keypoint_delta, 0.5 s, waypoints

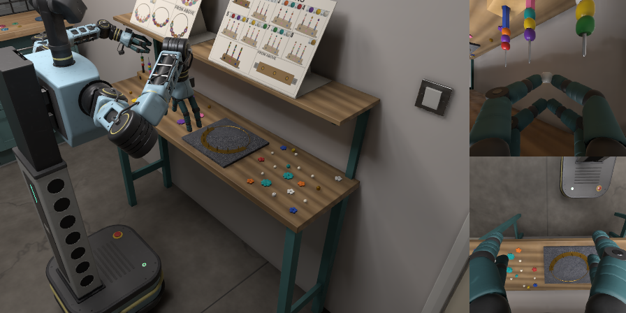R -163 635 1094, 0 100 0, -67 0 74, 112, tips 19 -66 131, 19 66 131, -19 66 131, -19 -66 131. L -422 711 1908, 92 40 2, -2 1 100, 9, tips 18 11 131, 19 -14 131, -19 -8 129, -19 6 129. Base. Camera 1706, 0 58 81, 100 -1 0

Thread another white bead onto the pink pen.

R499500499501499501500500500m500500500r500500500 L504500499499500498500501516t500496499i500504499m500499500r500501501 B500500500
